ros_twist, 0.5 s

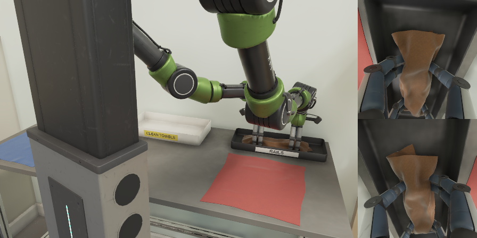R 706 -179 28, -4 -1 -100, -94 -33 4, 44, tips 0 -30 144, 12 30 146, -12 32 146. L 660 -48 27, -4 -2 -100, 94 33 -5, 43, tips 0 29 144, 12 -31 146, -12 -31 146. Base. Camera -423 -495 566, 72 58 -37, 63 -78 0

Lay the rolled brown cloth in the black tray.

right_twist: {linear: {x: 0.000, y: 0.002, z: -0.008}, angular: {x: 0.00, y: 0.00, z: 0.00}}
right_gripper: {position: 0.030}
right_thumb: {thumb_x: 0.000, thumb_y: 0.000, thumb_z: 0.000}
right_index: {index_x: 0.000, index_y: 0.000, index_z: 0.000}
right_middle: {middle_x: 0.000, middle_y: 0.000, middle_z: 0.000}
left_twist: {linear: {x: 0.002, y: 0.001, z: -0.007}, angular: {x: 0.00, y: 0.00, z: 0.00}}
left_gripper: {position: 0.028}
left_thumb: {thumb_x: 0.000, thumb_y: 0.000, thumb_z: 0.000}
left_index: {index_x: 0.000, index_y: 0.000, index_z: 0.000}
left_middle: {middle_x: 0.000, middle_y: 0.000, middle_z: 0.000}
cmd_vel: {linear: {x: 0.000, y: 0.000}, angular: {z: 0.000}}
